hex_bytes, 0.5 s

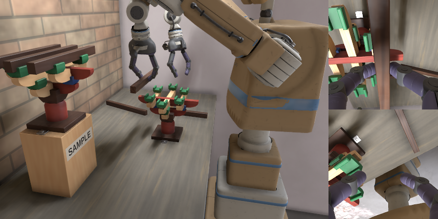R 75 266 1089, 17 96 -21, 77 0 64, 45, tips 0 -31 146, 0 31 146. L -66 236 901, 6 97 25, -97 -1 25, 12, tips 0 14 145, 0 -14 146. Base. Camera 487, 0 37 93, 100 -1 0

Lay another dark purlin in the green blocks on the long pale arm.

A32970AB56E280F3D3A468008008008008008006744408357FF7FF7EFFFF800800800800800800800800800
